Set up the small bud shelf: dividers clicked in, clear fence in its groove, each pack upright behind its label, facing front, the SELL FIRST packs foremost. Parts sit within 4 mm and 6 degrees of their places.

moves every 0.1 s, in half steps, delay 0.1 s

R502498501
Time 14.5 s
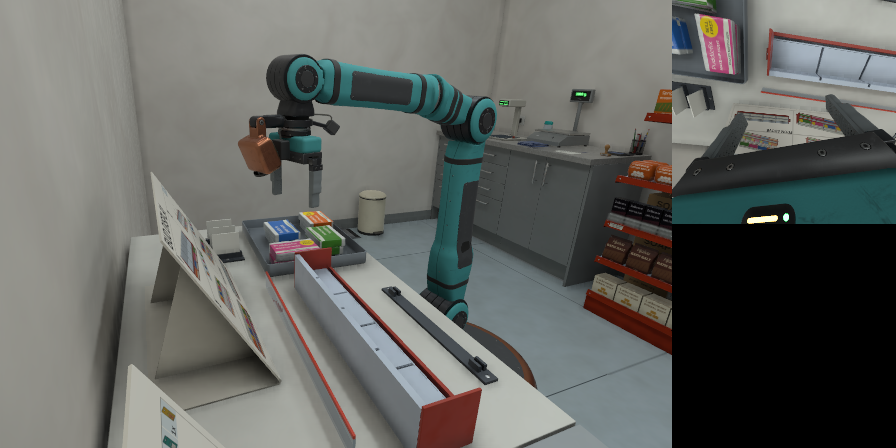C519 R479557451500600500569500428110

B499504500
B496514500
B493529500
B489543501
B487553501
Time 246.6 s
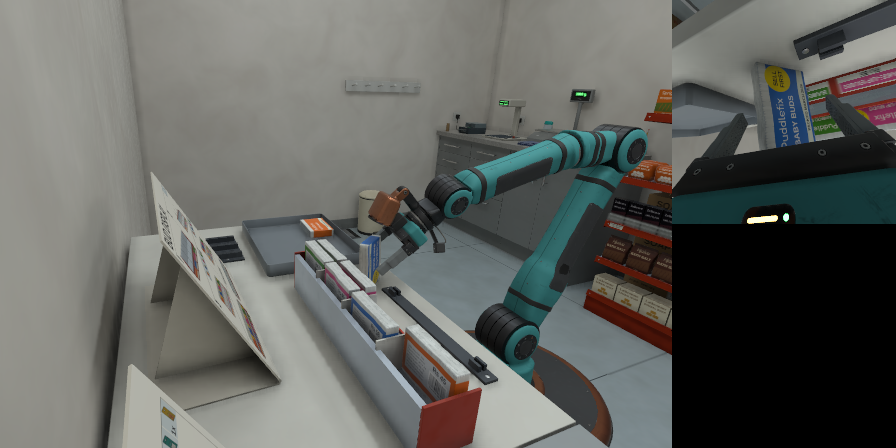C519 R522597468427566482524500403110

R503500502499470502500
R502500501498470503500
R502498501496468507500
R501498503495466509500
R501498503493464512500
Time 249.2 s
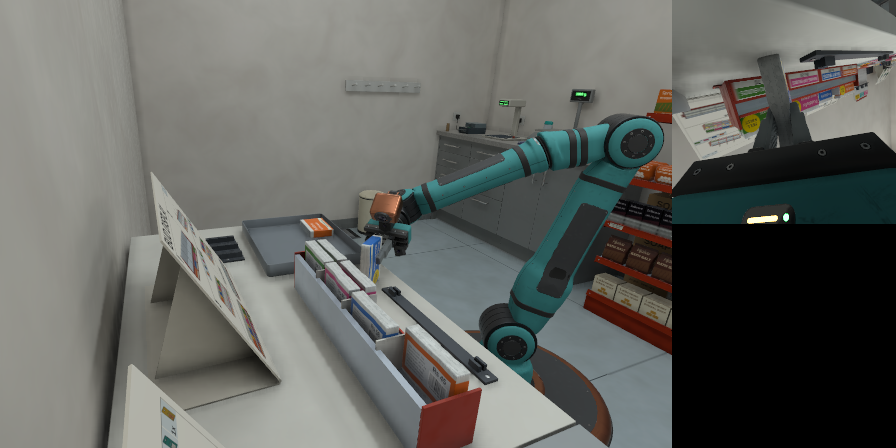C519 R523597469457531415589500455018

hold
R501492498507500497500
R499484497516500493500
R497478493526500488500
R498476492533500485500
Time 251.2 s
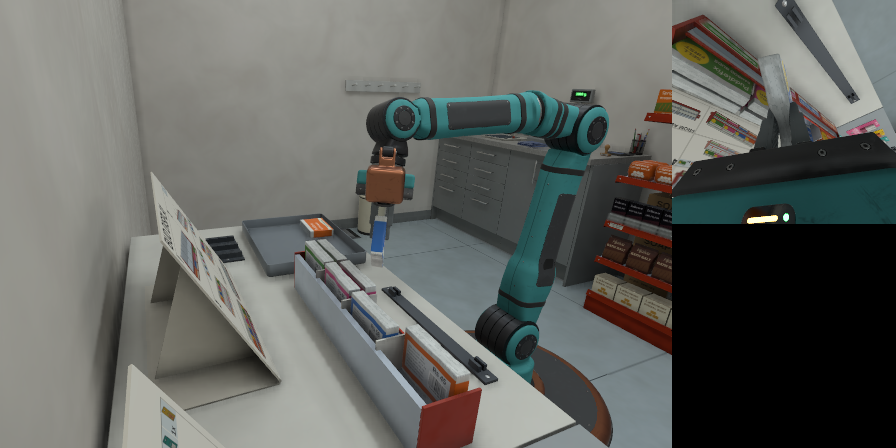C519 R523571437493596471599503486016

R508468409532468501500
R508474409531466502500
R505482410530466504500
R504490409531468507500
R504498409530468509500
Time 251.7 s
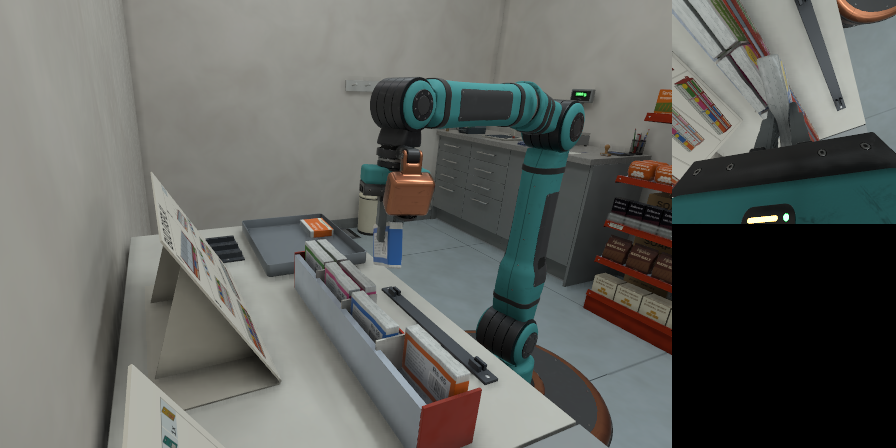C519 R524565417496600495599505513016

R502506410529470510500
R501514417526472511500
R500524437520478510500
R503530460513486506500
R503522483
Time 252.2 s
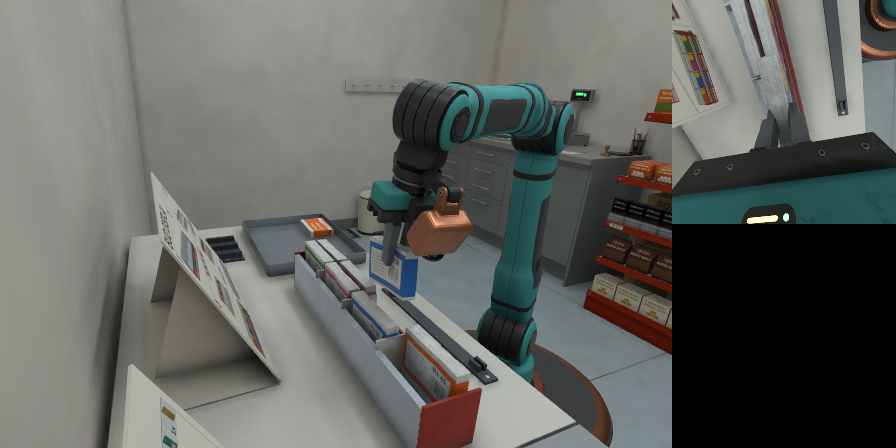C519 R523567397487598515593507536016

hold
hold
R501498503
hold
hold
hold
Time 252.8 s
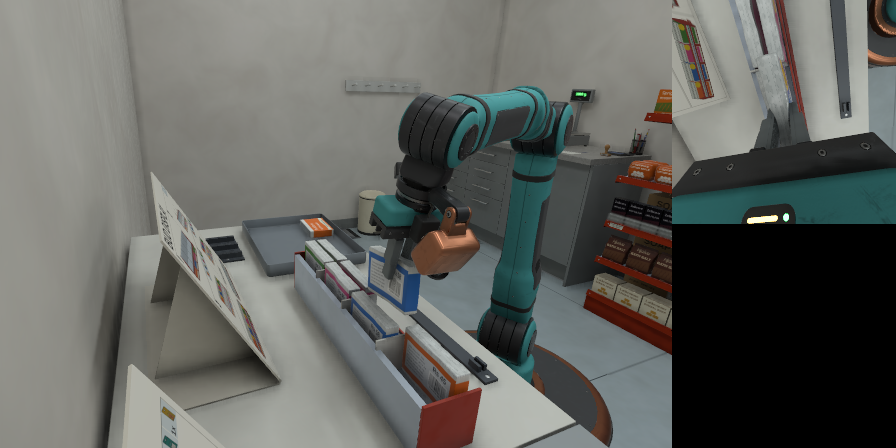C519 R524570395486597517592506538016

R502504501498500503500
R503514502498502508500
R505524503494502513500
R507528504492504516500
R506526506493504515500
R504518505494502510500
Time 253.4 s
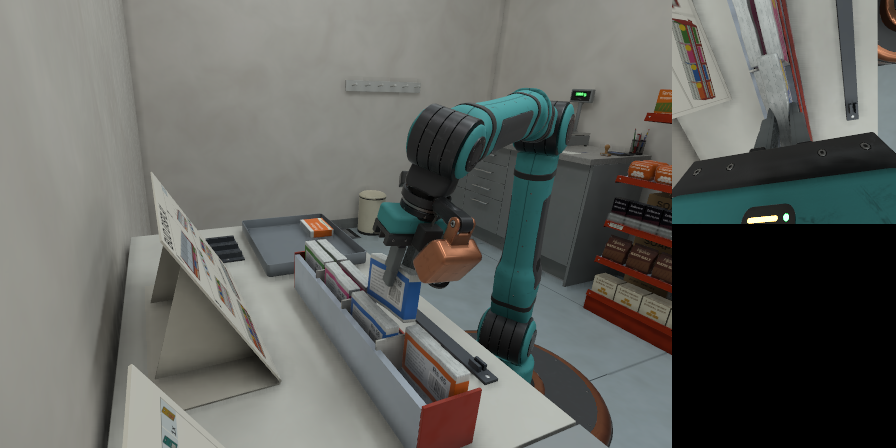C519 R524574395480597515592513537016

R499510509
R496504511498500503500
R498506508504502505500
R501510503509502505500
R503518495513502506500
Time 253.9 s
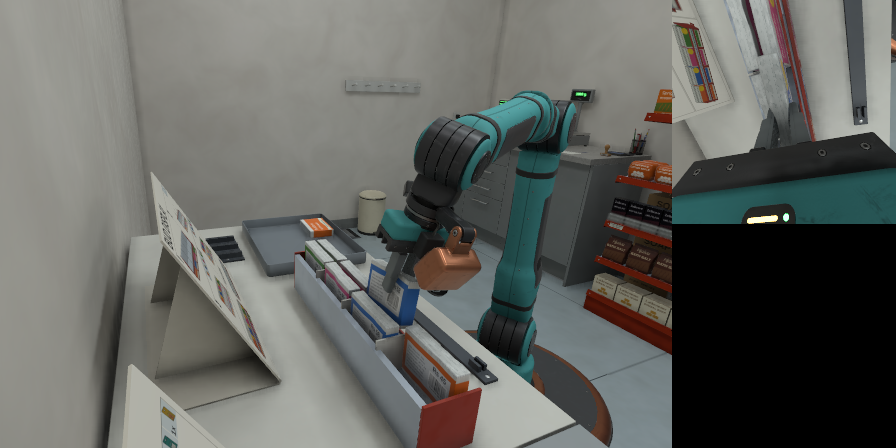C519 R524577397475596513592519535016

R503526495513502506500
R503538495510500503500
R504546498505500499500
R501544498505500491500
R497538498507500485500
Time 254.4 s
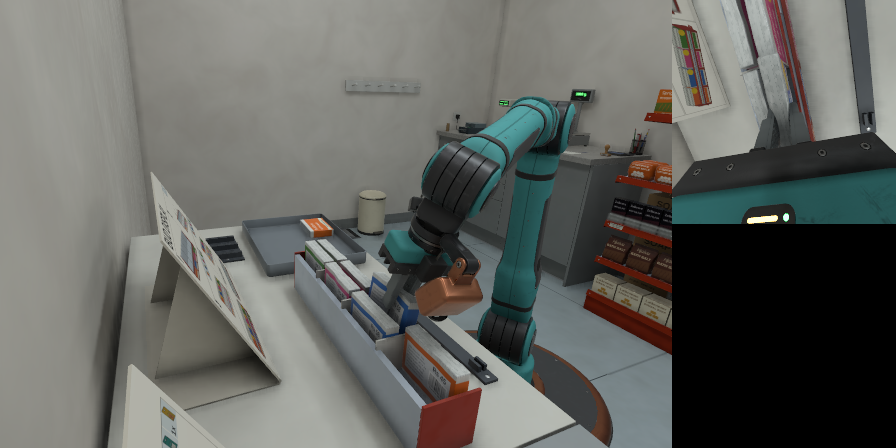C519 R524585395472594521591519536016

R494528499508500484500
R496518500507500485500
hold
R502500501502500497509
hold
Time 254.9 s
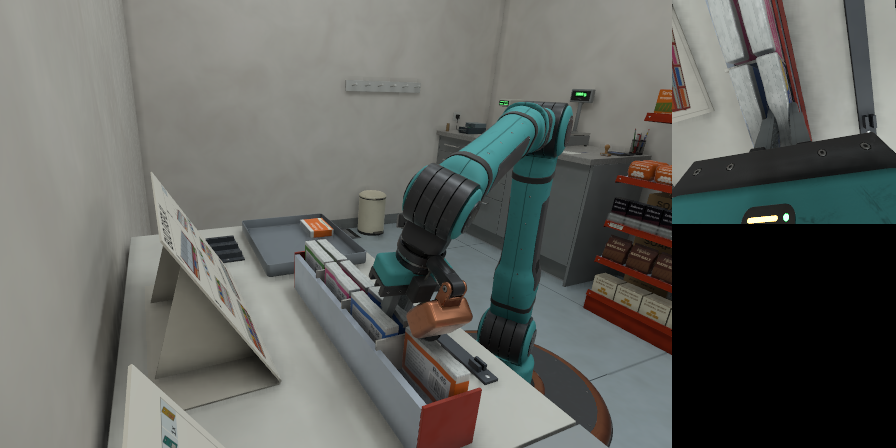C519 R524591395482595526593508537016

R502498501
hold
hold
hold
hold
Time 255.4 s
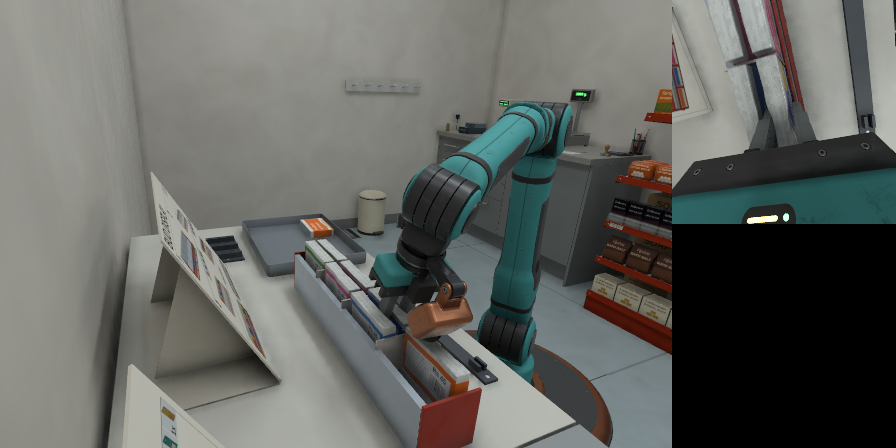C519 R524591395482595526593507537025

hold
hold
R501476503
R501454503
R502430504
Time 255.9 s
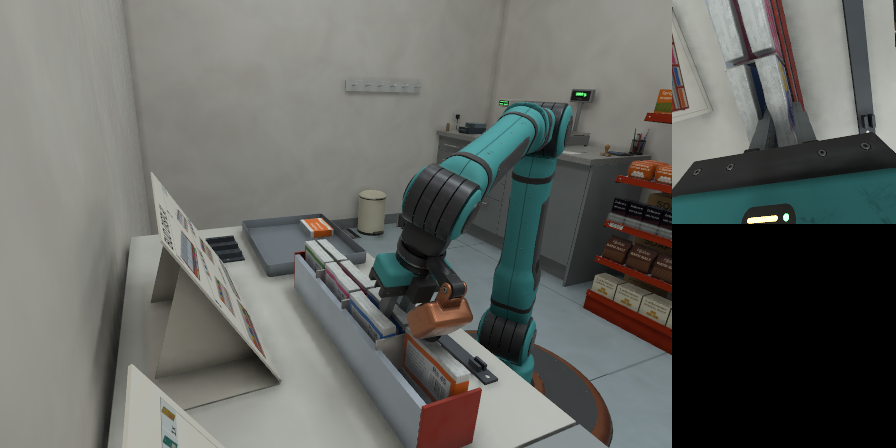C519 R524590395482595526593507537025

R501426510
R492442540
R482466576
R475488611501502498500
R471496625501502498510
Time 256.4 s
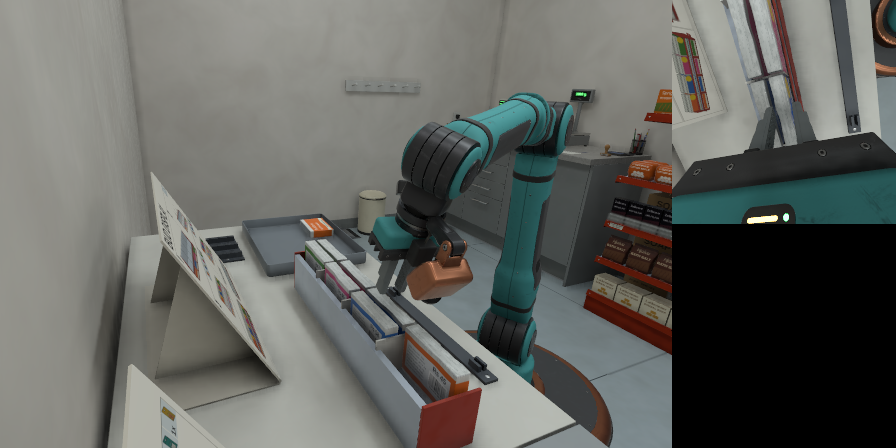C519 R522578401482595526593507537025

R469502629
R469504629
R471506630503500499500
R471506630
R472508628503500499500
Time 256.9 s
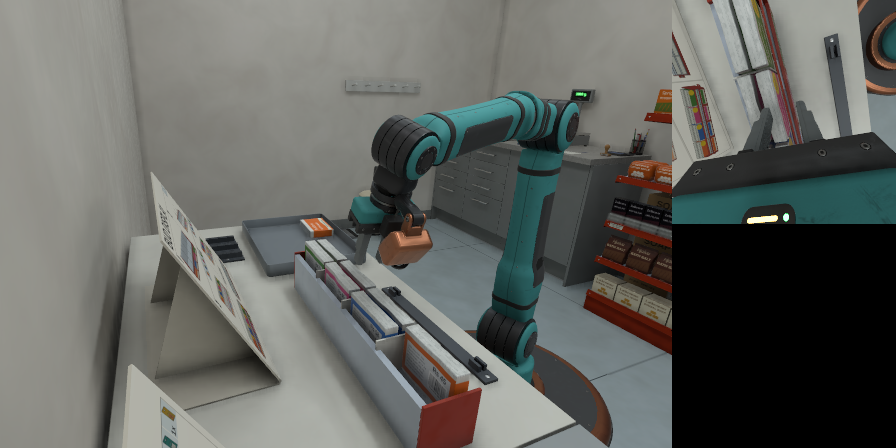C519 R516578429484595527593506536035

R472508628
R471510630503500499500
R469508629
R471510630503502499500
R469510629
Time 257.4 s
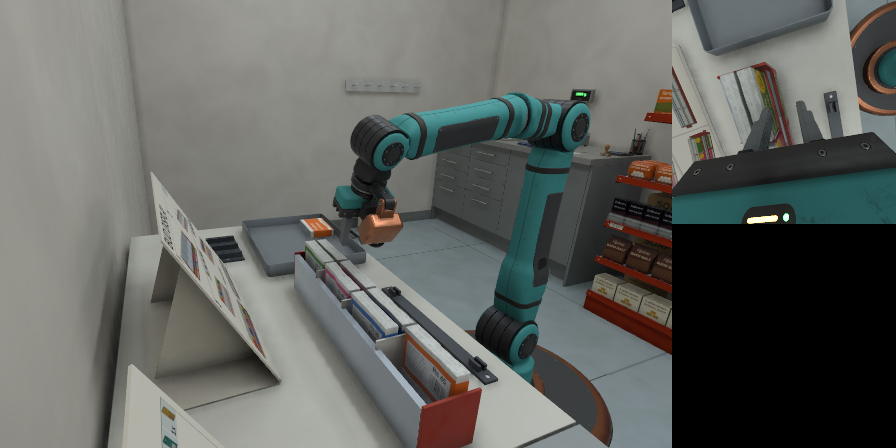C519 R509581457485595528593504536035

R472512628503502499500
R472514628
R472514628503500499500
R469514629503500499500
R469514629
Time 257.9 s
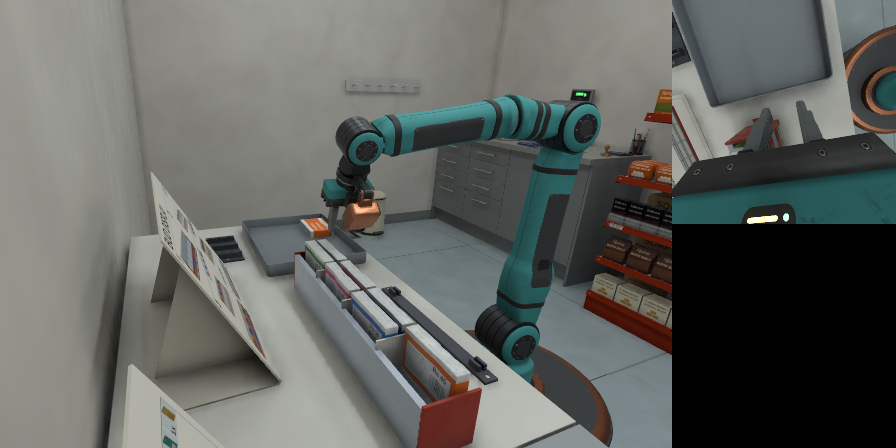C519 R503584486486595528593503535035

R469516629
R472516628503502499500
R472518628
R470518627504500500500
R470520627504500500500
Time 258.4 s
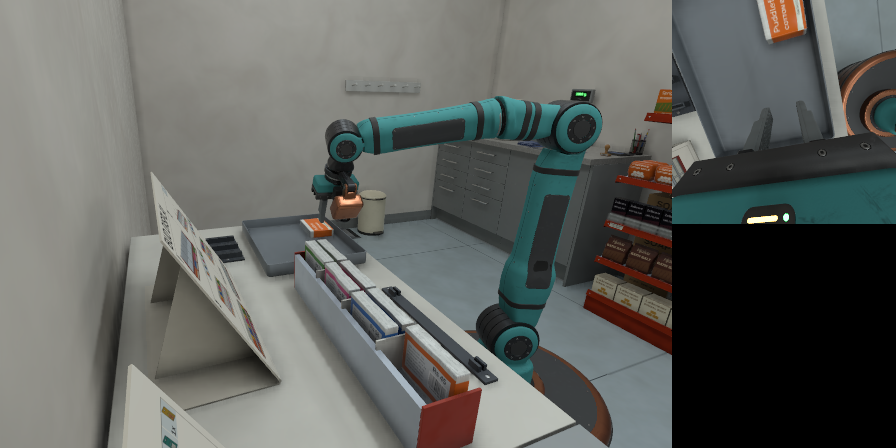C519 R496588514487595529594502535035

R470520627
R470522627
R472522623503500499500
R476524614
R483530583
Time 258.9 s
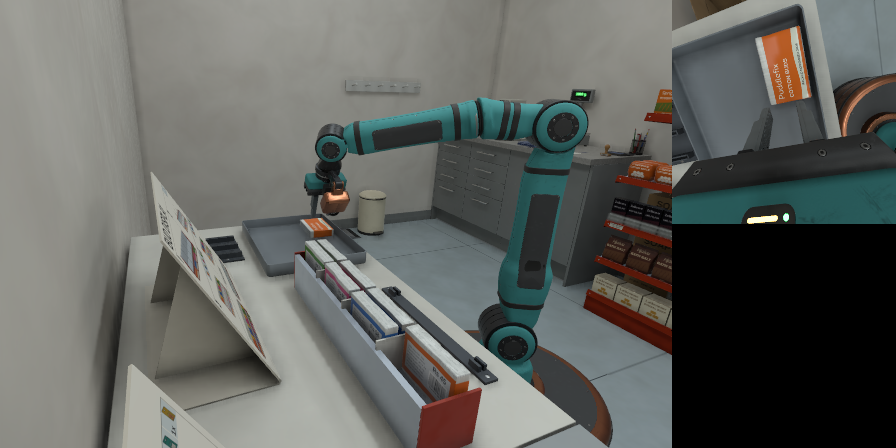C519 R490593543488595530594501535035

R489532549
R496524519
R500510507
hold
hold
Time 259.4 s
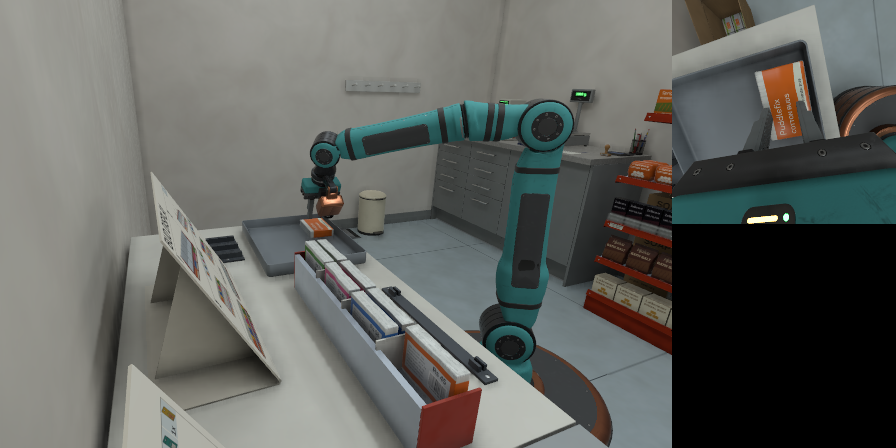C519 R487599554488594531594501535035

hold
hold
hold
R501498498
R502498497
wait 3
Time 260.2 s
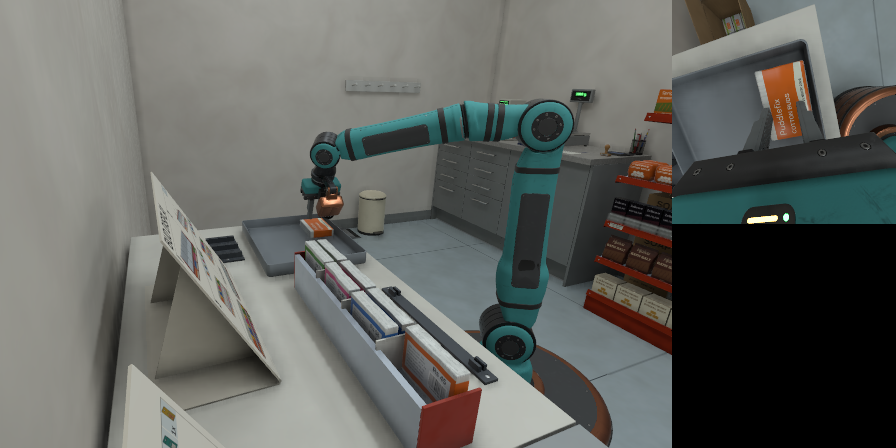C519 R487599554488594531594501535035

R499512513
R497526524
R496538526
R498536515
R501522505
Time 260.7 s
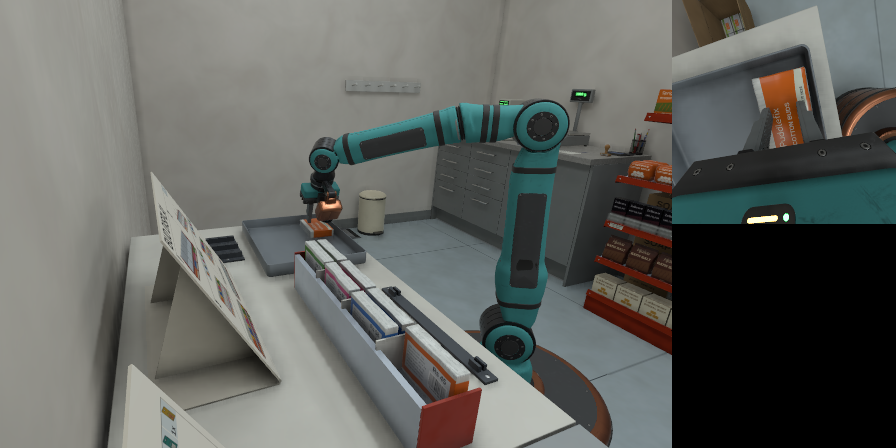C519 R486604557488594531594500535035

R502508501
R497500498
R490498497
R485498493
R485496493
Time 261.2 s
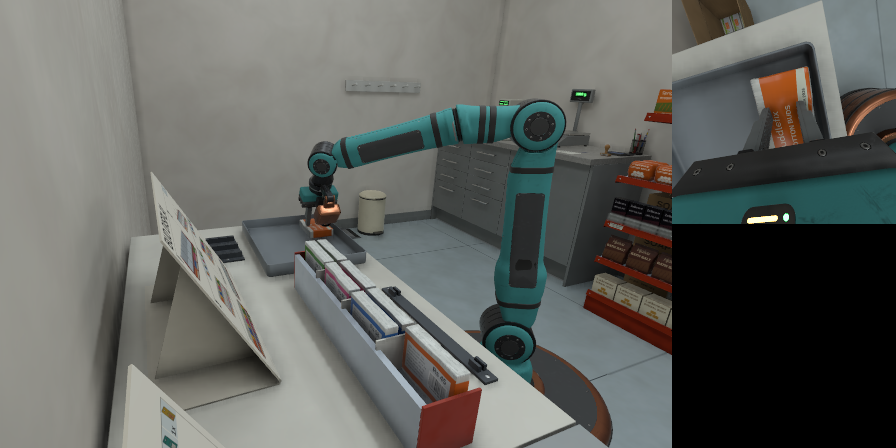C519 R485606557488594531594500535035

R489486496
R497474498500500500540
R504470493500500500540
R513474487500500500540
R515480483500500500525
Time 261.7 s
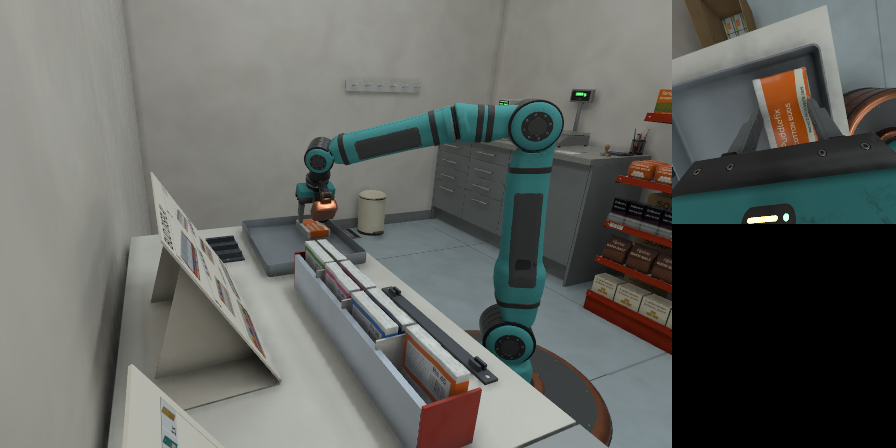C519 R483603556488594531594500535073

R515484483
R509488489
hold
hold
hold
hold
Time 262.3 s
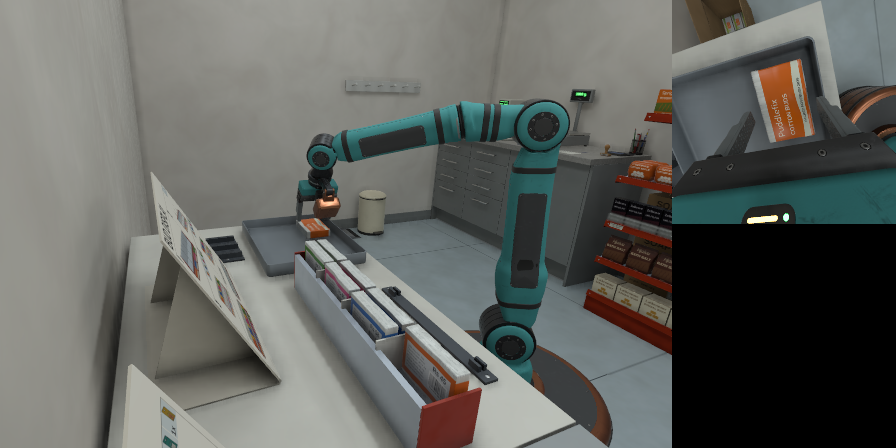C519 R485600553488594531594500535087

R502516501
R500534500500498500500
R500546500
R500542500
R503528499
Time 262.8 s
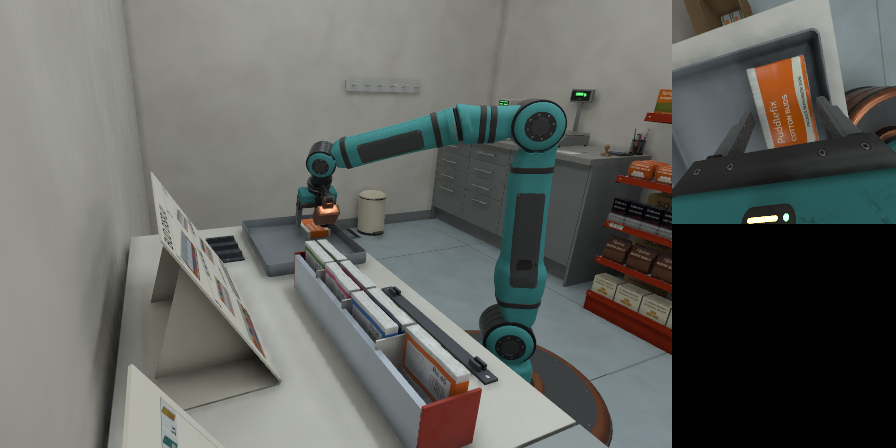C519 R484607553488594531593500536087

R503516499
R503506499
hold
hold
R503496502500500500477
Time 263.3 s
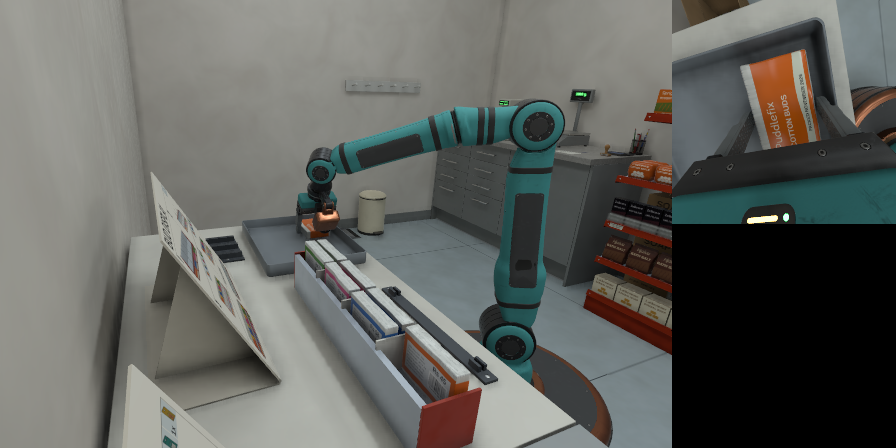C519 R484610553488594531593500536087

hold
hold
R503496499
hold
hold
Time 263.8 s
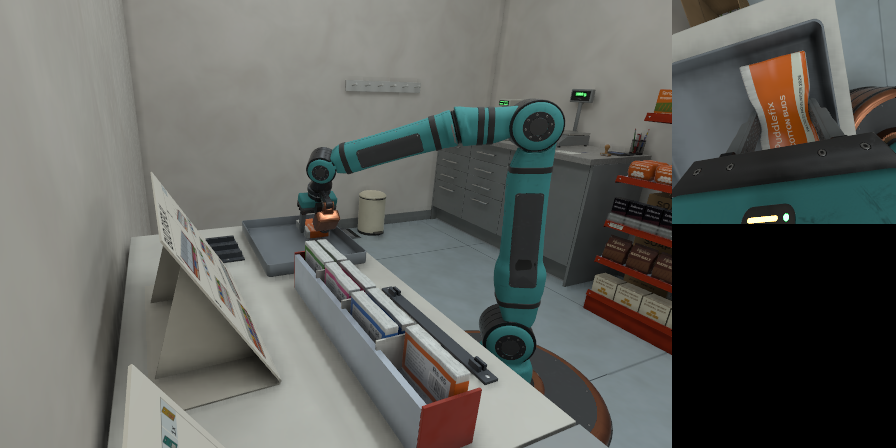C519 R484610554488594531593500536064

R503494499
R503476499
R503458499
R502444501
R502448501
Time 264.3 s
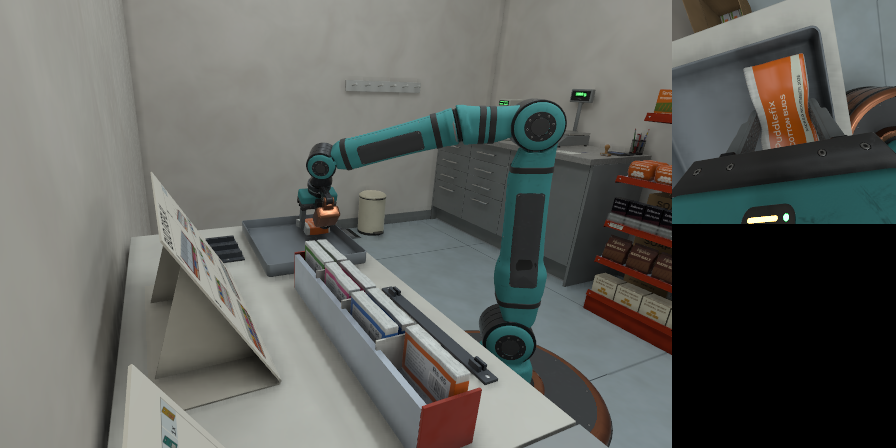C519 R484606553488594531593500536064

R502462501
hold
hold
hold
hold
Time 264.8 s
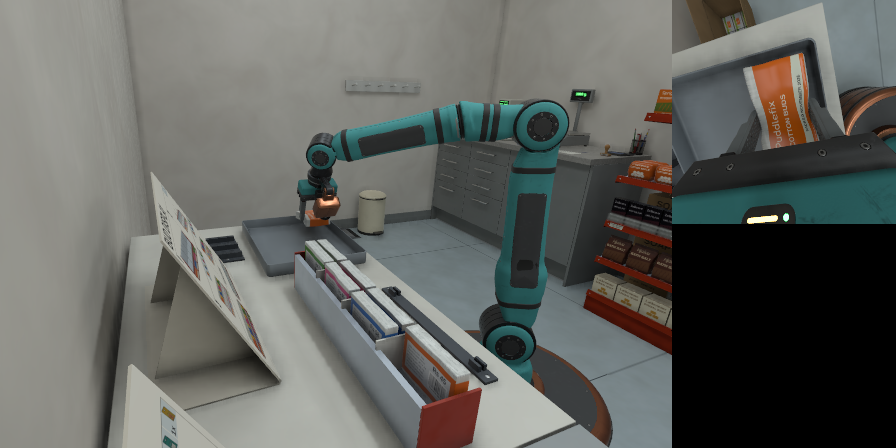C519 R484600554488594531593500536064

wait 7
R507480492499506502500
R513464482496512500500
R522456467492524498500
R527462455488534497500
R530468446486542496500
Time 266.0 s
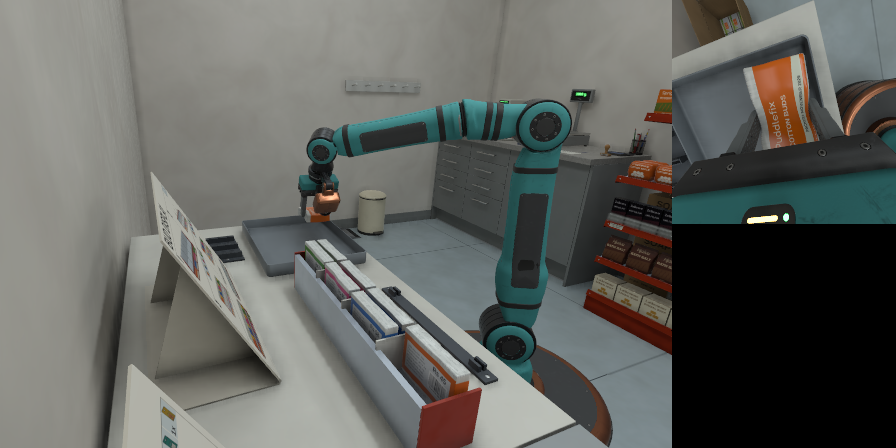C519 R486595551491595530596500529064

R532470442485544498500
R533472441485544498500
R533476441484544500500
R532478440481544500500
R531480441480544502500
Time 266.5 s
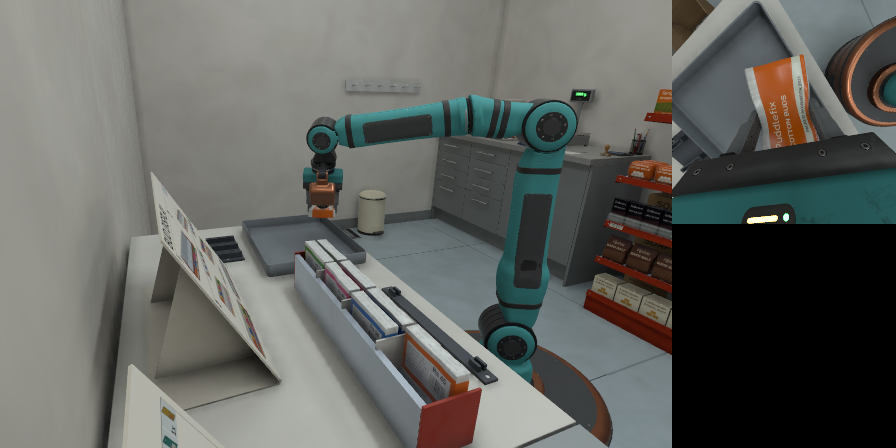C519 R492589538501598520600500496064

R530482443479544504500
R530484443480544506500
R528484442480542506500
R528486442480542509500
R525488443480542509500
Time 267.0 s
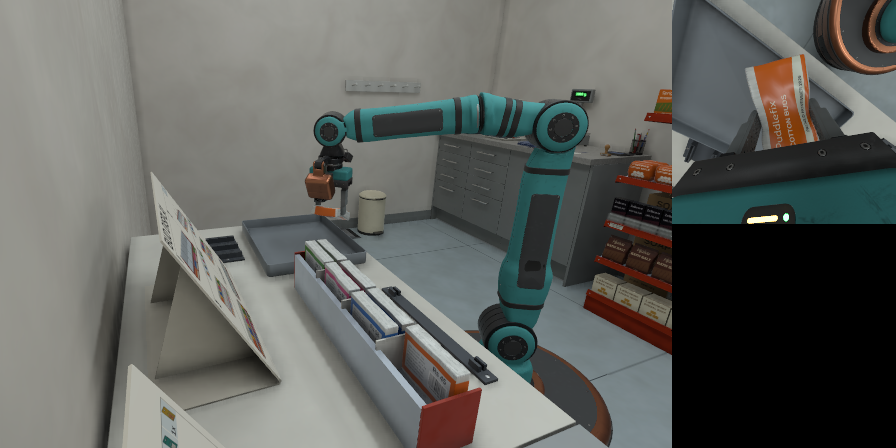C519 R499586525501600505593501463064

R525490443479542511500
R524490444480540514500
R524492444481540516500
R523492446481540516500
R523492446481540519500
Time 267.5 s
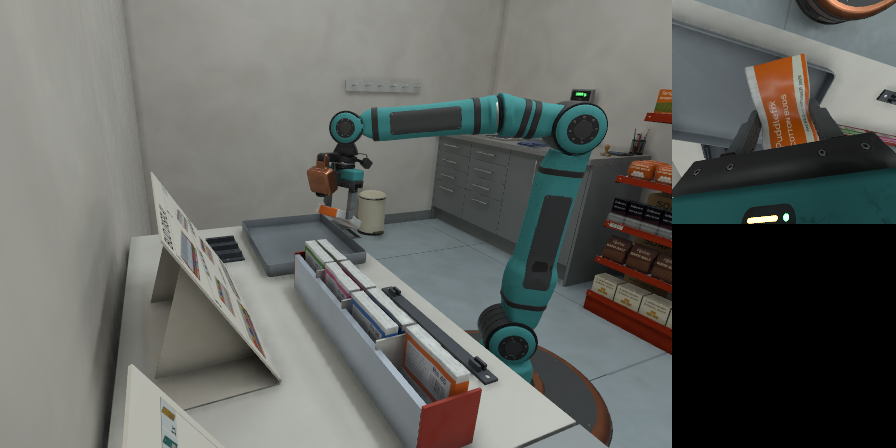C519 R503584512492599491576501435064

R521494450481540519500
R521494450482538522500
R520494451484538523500
R519496453486538524500
R518496455487538525500
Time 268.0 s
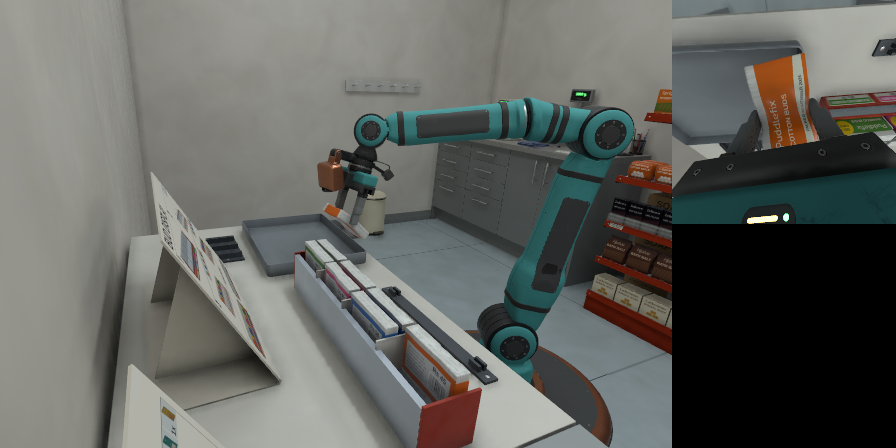C519 R507584500473595483552500415064

R518498455488538528500
R518498455490536529500
R519498457491536530500
R518500459493536531500
R517502461495536532500
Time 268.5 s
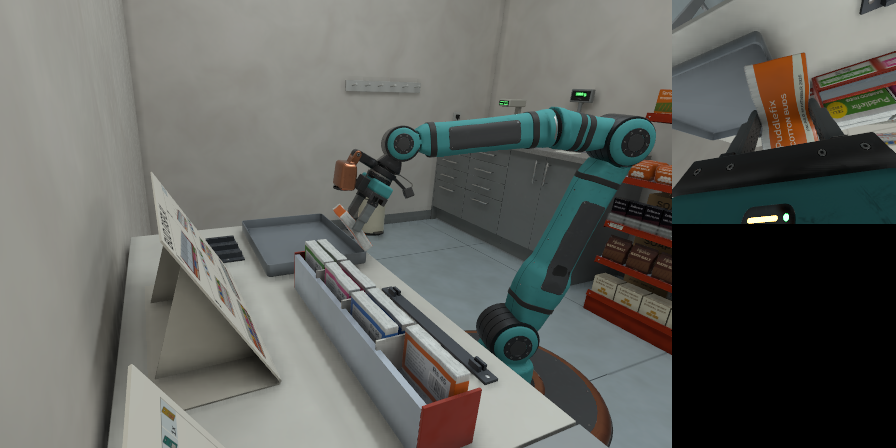C519 R511584490450586487525500403064

R517502464496534530500
R516502465497534528500
R515502467498532527500
R515504467500530528500
R514504469502528527500
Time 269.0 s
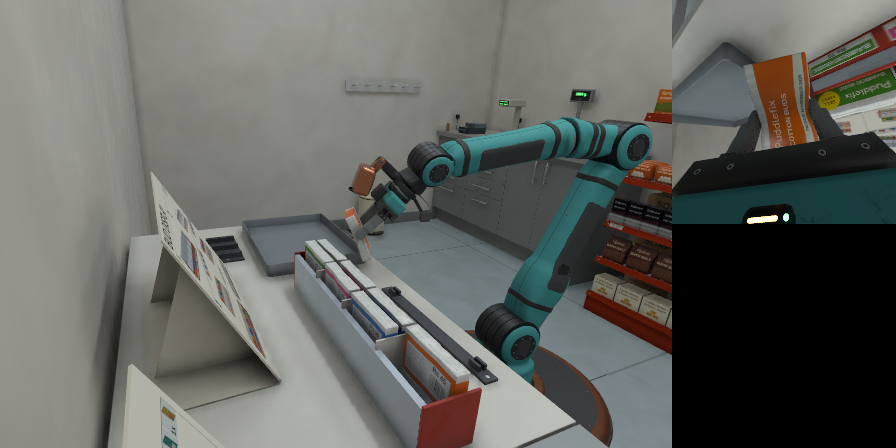C519 R514585482430572502498501400064

R516506470502528527500
R516506470504530528500
R519508469505532531500
R517508468509534531500
R517512468509534531500
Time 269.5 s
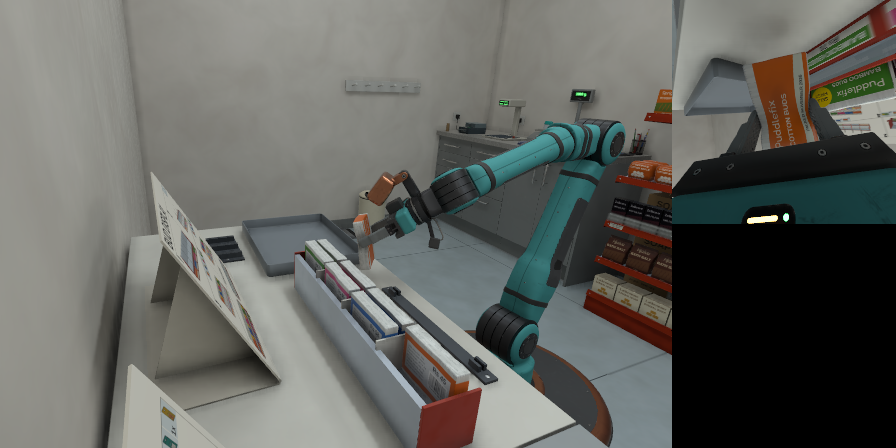C519 R518586475419555521475501403064

R515524472508530526500
R514538480508522519500
R509546489505514510500
R504546498
R502530501
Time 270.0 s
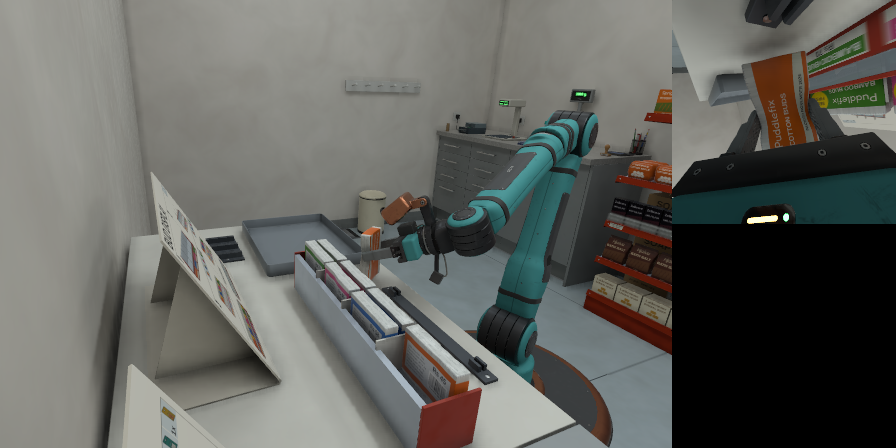C519 R521593469417538541456500410064

hold
hold
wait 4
R501498503
hold
hold
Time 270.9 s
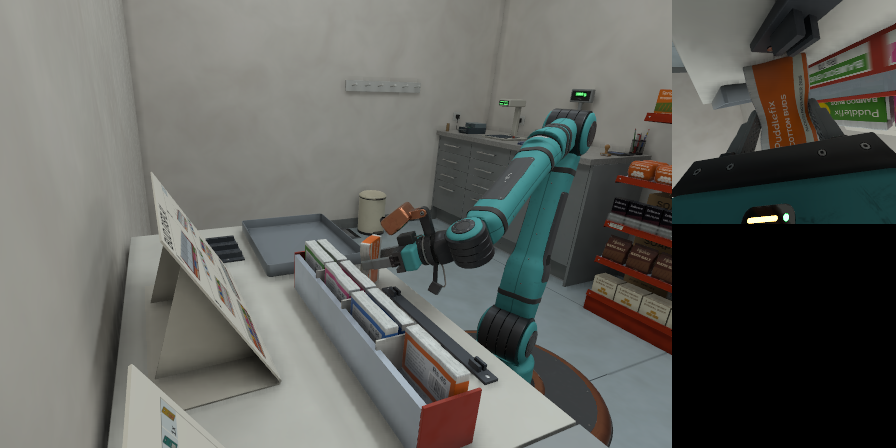C519 R521597469417537542455500411064

hold
R500498504
R497498505
R497498505
R498498503500500500506
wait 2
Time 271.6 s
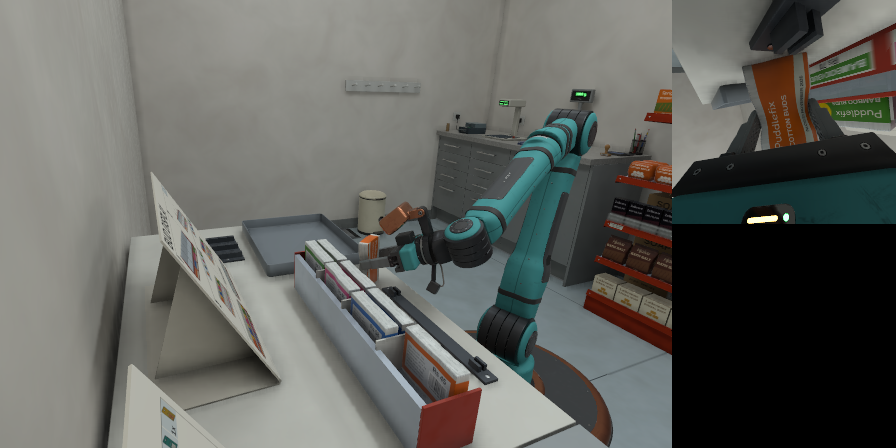C519 R520597469417537542455500411064

hold
hold
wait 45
R502498501500500500507
hold
R502498501499500502533
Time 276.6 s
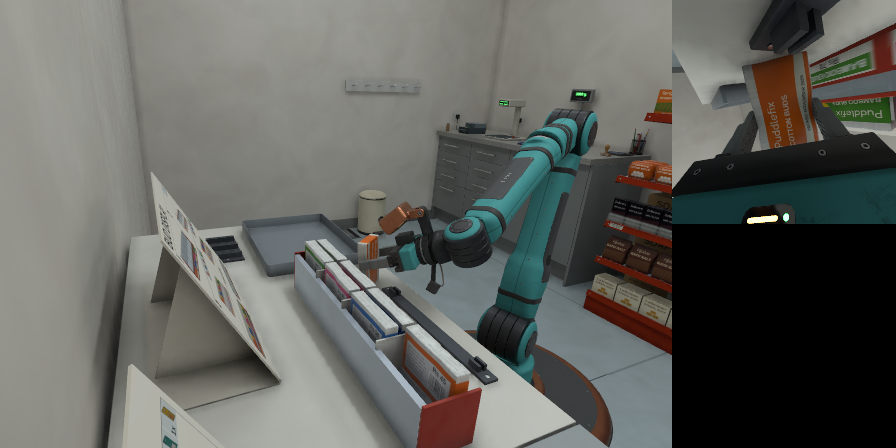C519 R520597469417537542455500411078

hold
R502496501
R502496501500500500500
hold
hold
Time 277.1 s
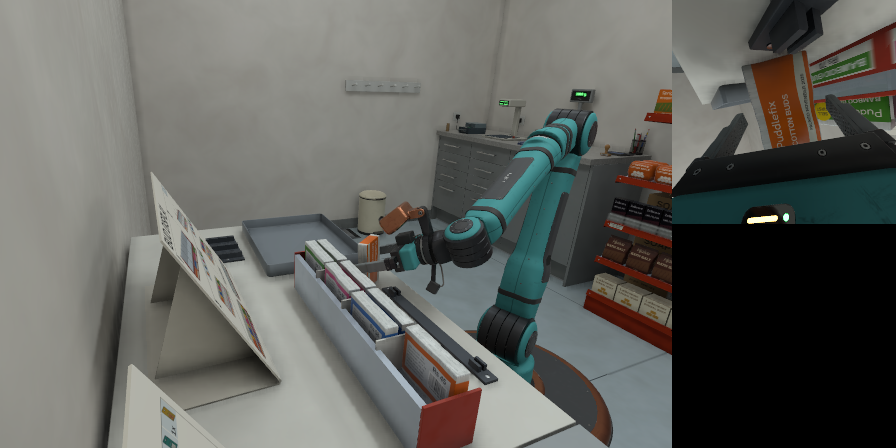C519 R520596469417537542455500411110

hold
R502498501498494496500
R502498501496486491500
R502498501495476485500
R503500499492468481500
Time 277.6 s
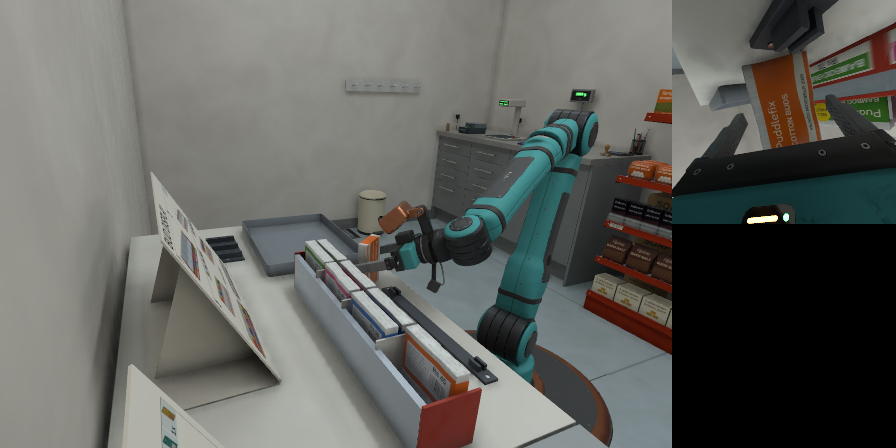C519 R520597469417539539458500409110

R504500498493462477500
R504500498493458477500
R505500499496458476500
R505500499496458479500
R505498499498460480500
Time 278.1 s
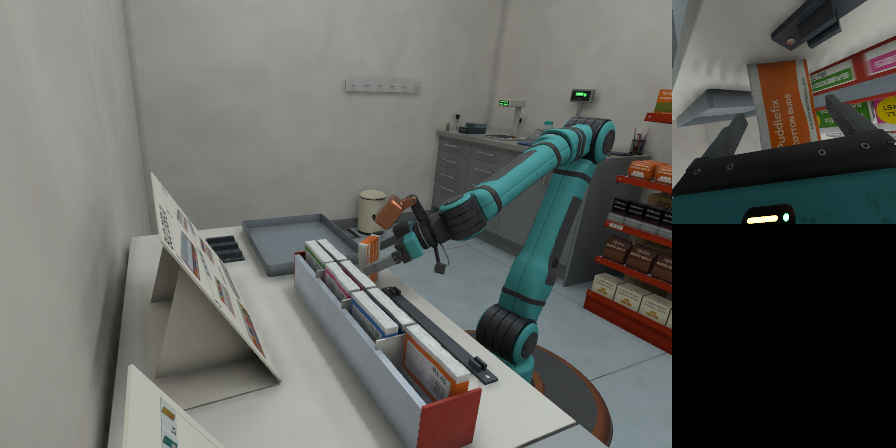C519 R521597469417555513485501401110

R504498500498460485500
R502498501500464488500
R502498501501466491500
R502498501501468494500
R502498501500468496500
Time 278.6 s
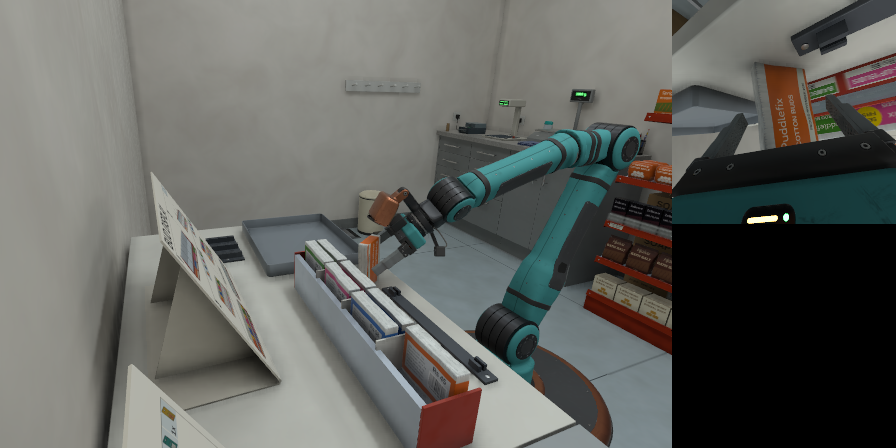C519 R521597469424564490514501401110

R502498501499468497500
R502498501500468500500
R503498502499468502500
R503498502498468503500
R501498503496468507500
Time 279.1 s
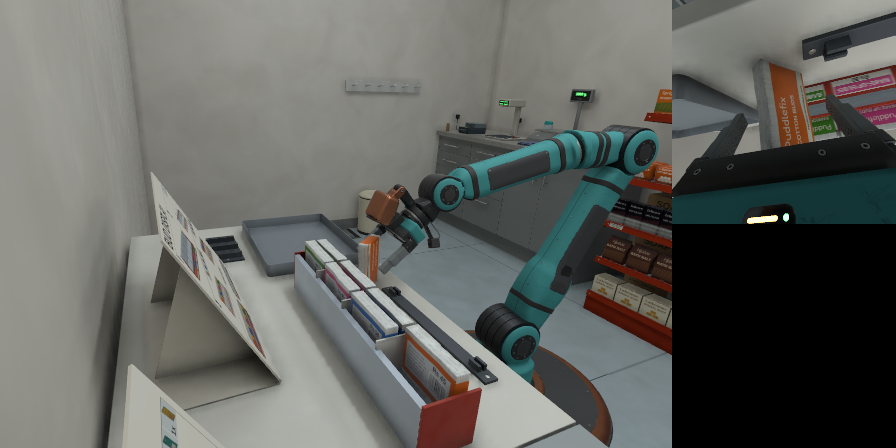C519 R522597469430566472538500407110

R499498502495466509500
R501500503493464512500
R501498503490462513460
R501498503485462517460
R499496502482460517460
